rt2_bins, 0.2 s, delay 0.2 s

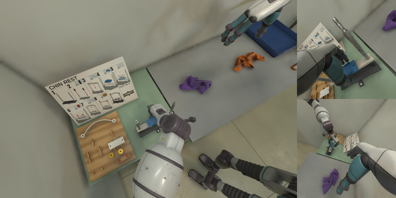R 514 -308 435, 0 0 -100, 59 81 0, 119, tips 21 -14 152, 30 130 154, 6 130 155. L 610 103 109, 4 13 -99, -94 35 1, 59, tips 21 -18 153, 34 -97 155, 9 -98 155. Base. Camera 501 276 837, 28 -29 -91, -75 -66 -2

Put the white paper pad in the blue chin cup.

0 128 128 128 128 128 128 0 128 128 128 128 128 128 128 128 128 101 146 134 117 131 142 126 128 128 128 128 128 128 128 128 128 128 128 128
